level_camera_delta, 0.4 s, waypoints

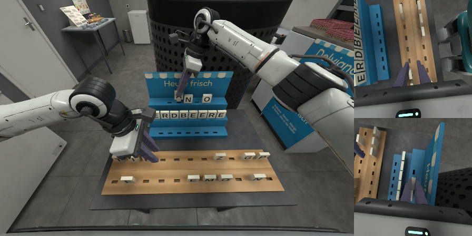R 9 317 440, -31 95 -1, -2 0 100, 11. L -77 388 181, 31 95 0, 1 0 -100, 28. Base. Head 0 48. Camera 1353, 0 74 67, 100 0 0

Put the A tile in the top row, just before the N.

R500504501500500500489 L500500500500500500500 E500500
